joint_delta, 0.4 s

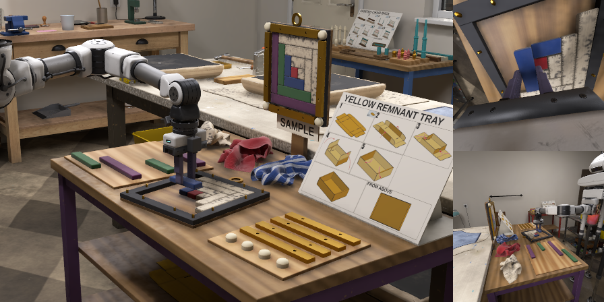R joints -23 95 97 108 87 82 -6, 654 -245 70, -1 0 -100, 98 20 -1, 31. Torso joints 635. Base. Camera -234 -1726 642, 54 79 -28, 83 -57 0

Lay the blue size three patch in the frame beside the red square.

R508496504495505496497469
